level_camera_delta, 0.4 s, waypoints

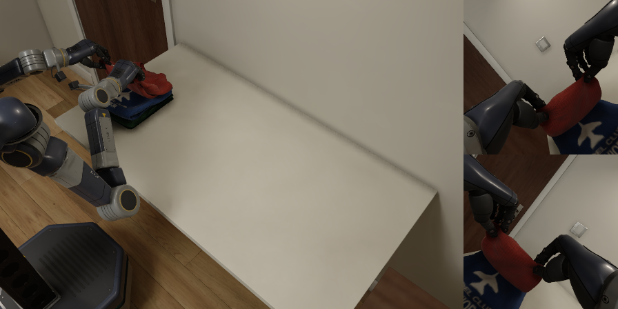R -329 910 1092, 21 79 58, 26 -62 74, 1, tips 16 36 125, 23 52 126, 7 52 126, -13 47 122, -28 49 109. L -430 910 1168, 50 79 36, -63 62 -47, 3, tips 16 -34 125, 22 -51 126, 5 -52 126, -13 -47 121, -28 -49 109. Base. Camera 1897, 0 77 64, 100 0 0

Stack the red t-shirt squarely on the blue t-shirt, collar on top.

R485526481500500500499t504539480i496478489m498487493r500500499l500500500 L486526480500500500497t505461480i496523489m499511494r500499500l500499500 B500500500
